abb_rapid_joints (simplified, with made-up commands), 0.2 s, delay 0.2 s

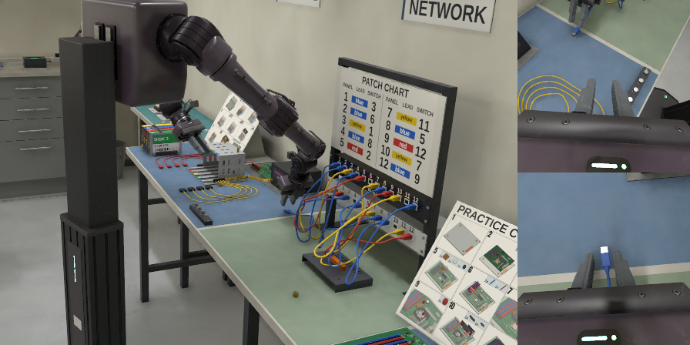R joints 45 23 -69 46 -44 0 22, 573 -105 49, 20 48 -85, 95 -32 4, 27. L joints 52 70 -94 104 -23 19 39, 412 161 192, 16 -75 -64, -98 -20 -1, 23. Torso joints 927. Base. Camera -872 -1470 805, 65 69 -31, 73 -68 4
T_ROB_R: MoveAbsJ [45.0,22.7,-68.8,45.8,-43.8,-0.2,21.6], v10, fine, tool0;
T_ROB_R: g_MoveTo 26.7;
T_ROB_L: MoveAbsJ [52.5,69.7,-93.5,104.1,-22.6,18.6,38.8], v10, fine, tool0;
T_ROB_L: g_MoveTo 22.9;
Set_torso [926.7];
Set_base [0.0,0.0,0.0];

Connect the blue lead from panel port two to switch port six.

T_ROB_R: MoveAbsJ [45.0,18.1,-70.7,36.2,-40.4,3.7,17.2], v200, fine, tool0;
Set_base [0.1,0.0,0.0];
